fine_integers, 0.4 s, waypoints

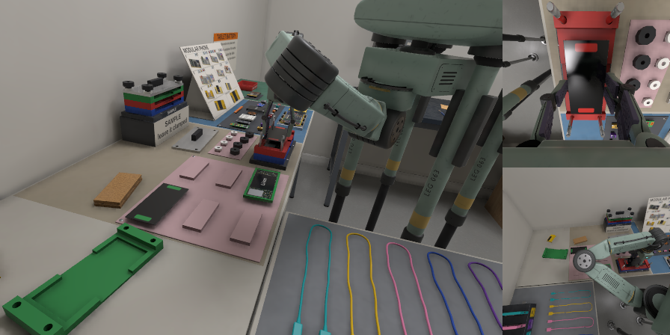R 366 -238 80, 0 0 -100, 72 -69 0, 62. Base. Camera 867 466 381, -45 -76 -46, -88 47 9
36572,-23764,8001,-28869,-12334,-18,6198,0,0,0

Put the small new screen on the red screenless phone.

36567,-23781,6529,-28861,-12405,47,5734,-28,-1,1
